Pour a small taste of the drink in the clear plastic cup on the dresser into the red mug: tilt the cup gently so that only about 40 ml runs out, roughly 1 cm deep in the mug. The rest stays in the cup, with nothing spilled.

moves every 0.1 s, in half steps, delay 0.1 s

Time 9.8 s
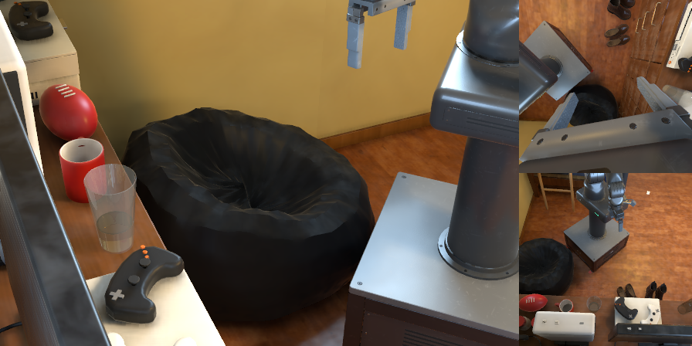C537 R550666552500599486431490428110e610548615

hold
R494502500500502500500
R486504497497506500500
R468510492496512501500
R451514489494518500500
R434520486492524500500
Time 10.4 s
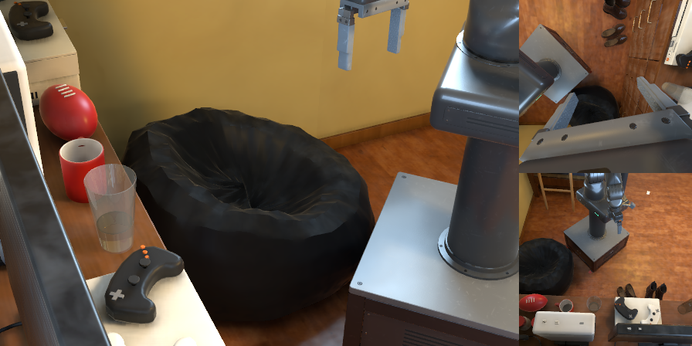C537 R544668550499599484426489434110e606549612

R422524483490530501500
R418526482489532503500
R418526482489532503500
R418526482487534501500
R420526483487534501500
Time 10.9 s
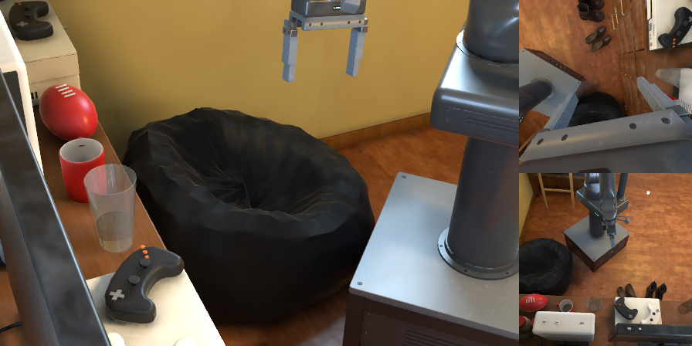C537 R523674546493597476410483459110e593554603

R421526485487534501500
R425526483489534503500
R425526483489534503500
R428524483487534501500
R429524488487534501500
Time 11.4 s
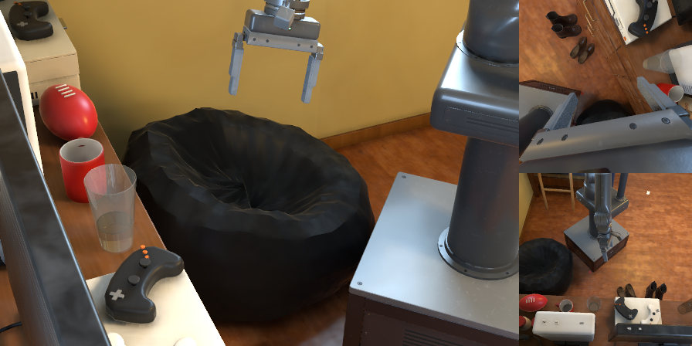C537 R505681542484594470403480487110e582559597

R432524488487534501500
R434524486489536503500
R437524486489536503500
R439524486487536501500
R441524488487536501500
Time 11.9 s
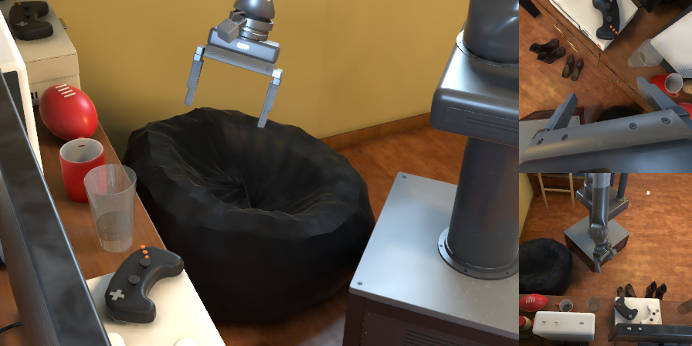C537 R488687539473590467404479520110e572566592

R444524488487536501500
R448522489489536503500
R448522492489536503500
R452522491486534503500
R453522492486536503500
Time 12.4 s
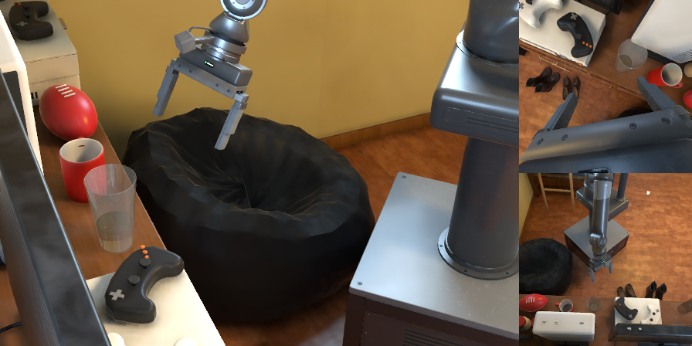C537 R473693536462586468416482552110e565573585

R456520492489536503500
R461520491489536503500
R462520495487536501500
R466520497487536501500
R469520494487536501500
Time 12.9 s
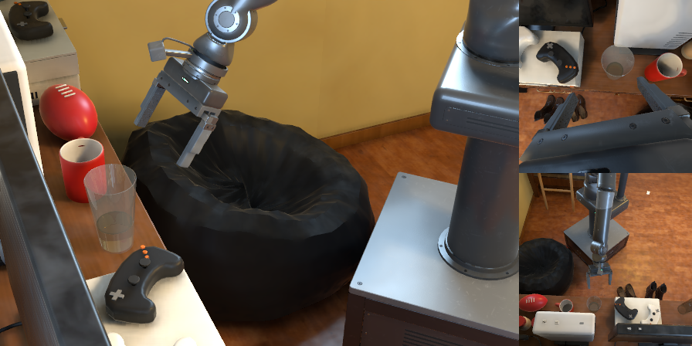C537 R463699534451582472438489578110e560581578

R472520497487536501500
R475518497489536503500
R480516497490532501500
R485514496492526500500
R487508498493520501500
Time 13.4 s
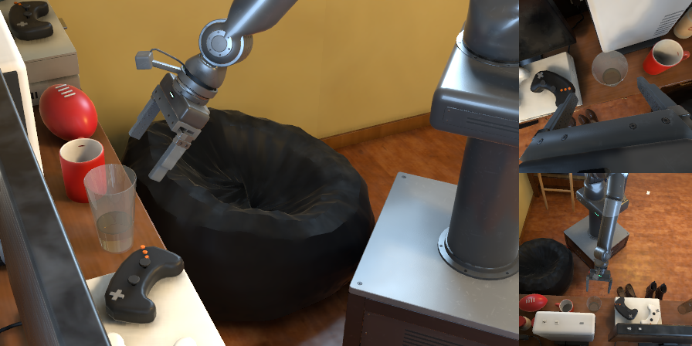C537 R456704533443580480464498593110e562589566

R494506500496512501500
R497504503499506501500
hold
hold
R500498500
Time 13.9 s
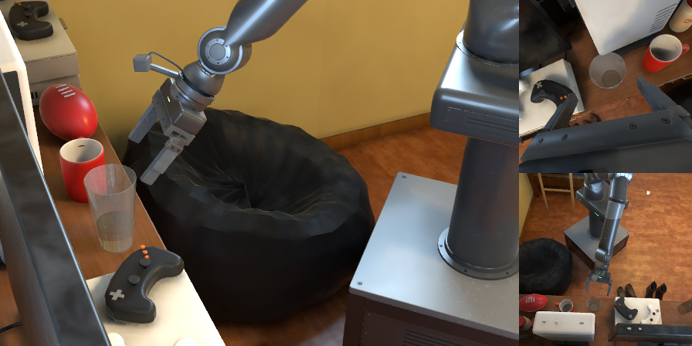C537 R455705533441579483472500596110e563592562

R500498500500500500490
R497504500
R493514498
R482530498
R470546495
R462560495
R461562491
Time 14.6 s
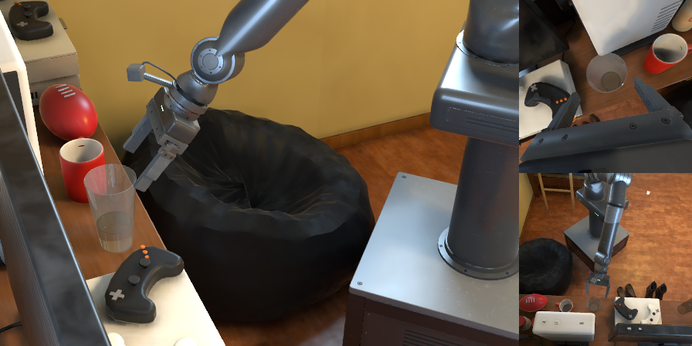C537 R451711533441579483472500596100e559597561

R462556492
R465550492
R470540492
R477530494
R486518497
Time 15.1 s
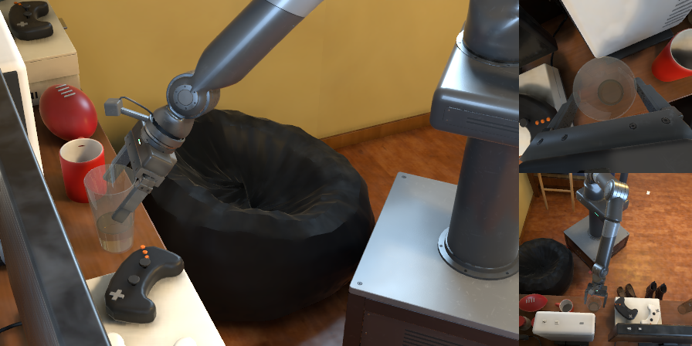C537 R442725531441579483472500596100e550612559

R493510498
R496504499
hold
hold
R500500500500500500475
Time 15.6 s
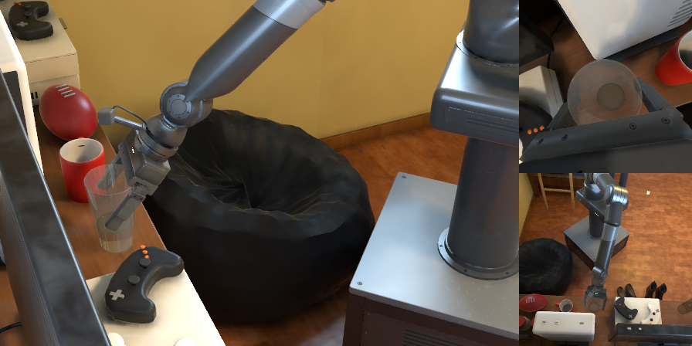C537 R440728530441579483472500596100e549616558

hold
hold
hold
hold
hold
hold
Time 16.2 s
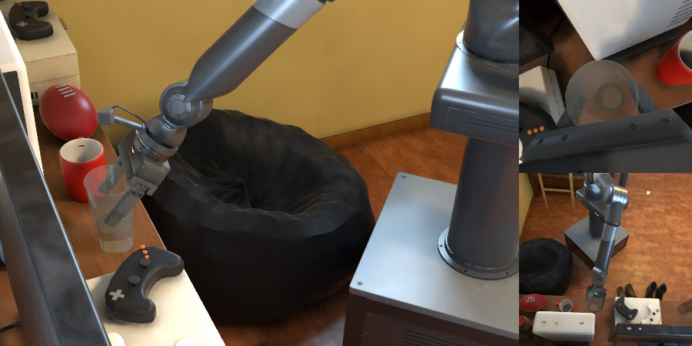C537 R440728530441579483472500596079e549616558

hold
R500494500
R499484501500500500496
R496468507
R493460515
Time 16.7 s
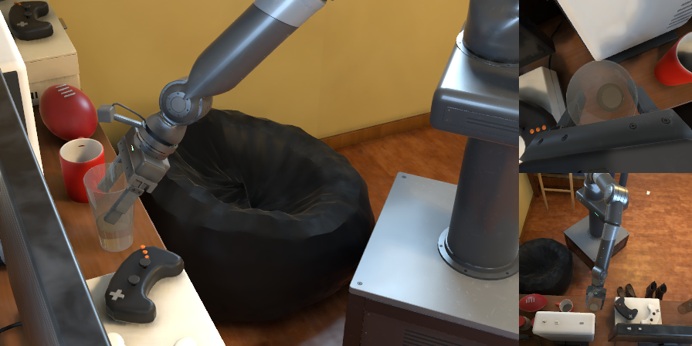C537 R439726530441579483472500596078e549615558

R487462524
R484472529
R485486525
R491496517
R496498507
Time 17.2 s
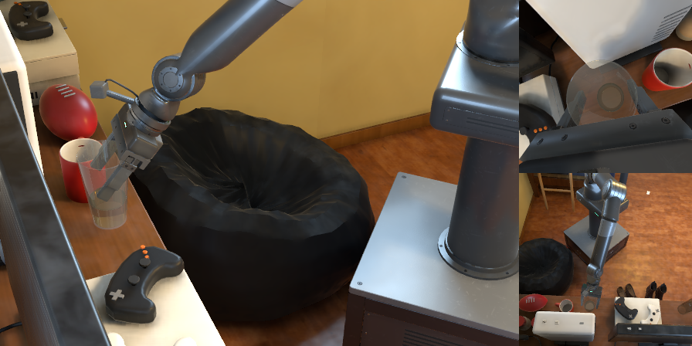C537 R436720536441579483472500596077e549610561

hold
hold
hold
R501496501497500497500
R501494501494500494500
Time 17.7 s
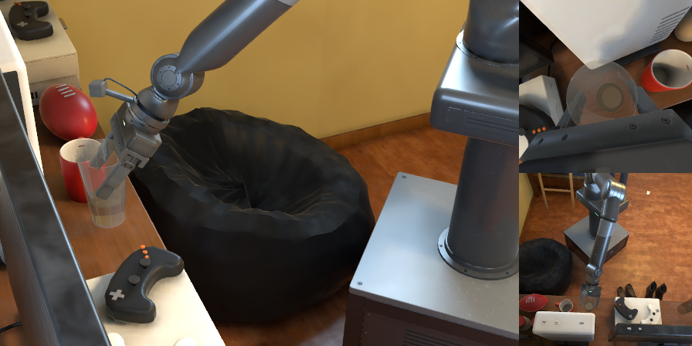C537 R436720537441579483472500596077e548610562

R500490506486502488500
R503488506480502483500
R501486510475504480500
R503488509472504477500
R498490513471506475500
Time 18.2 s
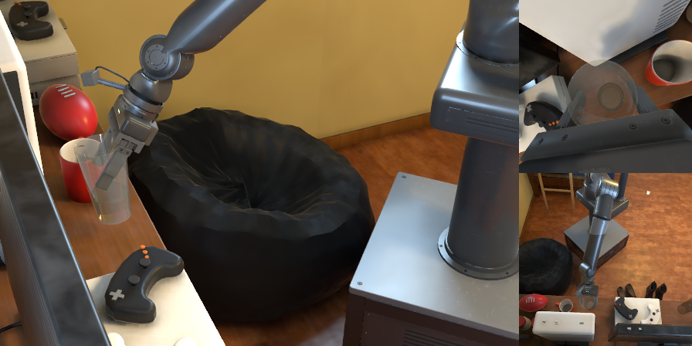C537 R436717538451582471476519595077e544607570

R498492513471508475500
R496496513469508477500
R494498514471508478500
R494500517471508478500
R493500515468510478500
